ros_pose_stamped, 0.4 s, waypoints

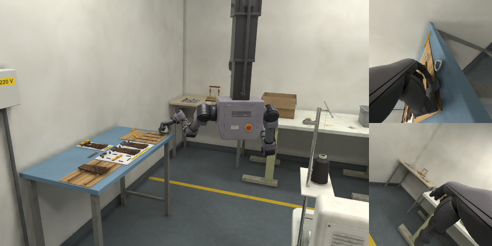R 548 -300 132, 47 0 -88, 88 0 47, 96, tips 15 -12 123, 26 105 124, 5 106 125, -16 106 122, -40 102 103. L 525 526 3, -54 23 -81, -20 -97 -15, 10, tips 15 -27 108, 22 -61 110, 5 -44 69, -11 -40 61, -27 -38 55. Base. Camera -1789 399 773, 96 -2 -28, -2 -100 1
right_pose: {position: {x: 0.5484, y: -0.2998, z: 0.1316}, orientation: {x: 0.686, y: 0.686, z: 0.172, w: 0.172}}
right_gripper: {position: 0.0960}
right_thumb: {thumb_x: 0.0150, thumb_y: -0.0121, thumb_z: 0.1231}
right_index: {index_x: 0.0259, index_y: 0.1054, index_z: 0.1244}
right_middle: {middle_x: 0.0050, middle_y: 0.1063, middle_z: 0.1253}
right_ring: {ring_x: -0.0161, ring_y: 0.1062, ring_z: 0.1217}
right_little: {little_x: -0.0397, little_y: 0.1020, little_z: 0.1032}
left_pose: {position: {x: 0.5251, y: 0.5260, z: 0.0025}, orientation: {x: -0.949, y: 0.073, z: 0.291, w: 0.101}}
left_gripper: {position: 0.0100}
left_thumb: {thumb_x: 0.0152, thumb_y: -0.0271, thumb_z: 0.1084}
left_index: {index_x: 0.0221, index_y: -0.0608, index_z: 0.1100}
left_middle: {middle_x: 0.0050, middle_y: -0.0435, middle_z: 0.0691}
left_ring: {ring_x: -0.0114, ring_y: -0.0403, ring_z: 0.0607}
left_little: {little_x: -0.0271, little_y: -0.0375, little_z: 0.0553}
base: {forward: 0.0000, left: 0.0000, turn_left: 0.000}

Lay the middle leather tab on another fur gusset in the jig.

right_pose: {position: {x: 0.5484, y: -0.2999, z: 0.1310}, orientation: {x: 0.687, y: 0.686, z: 0.169, w: 0.171}}
right_thumb: {thumb_x: 0.0150, thumb_y: -0.0120, thumb_z: 0.1231}
left_pose: {position: {x: 0.5251, y: 0.5260, z: 0.0045}, orientation: {x: -0.949, y: 0.073, z: 0.291, w: 0.102}}
left_gripper: {position: 0.0068}
left_thumb: {thumb_x: 0.0154, thumb_y: -0.0290, thumb_z: 0.1076}
left_index: {index_x: 0.0221, index_y: -0.0568, index_z: 0.1080}
left_middle: {middle_x: 0.0050, middle_y: -0.0446, middle_z: 0.0665}
left_ring: {ring_x: -0.0115, ring_y: -0.0416, ring_z: 0.0590}
left_little: {little_x: -0.0271, little_y: -0.0375, little_z: 0.0541}
base: {forward: -0.0003, left: 0.0002, turn_left: 0.000}
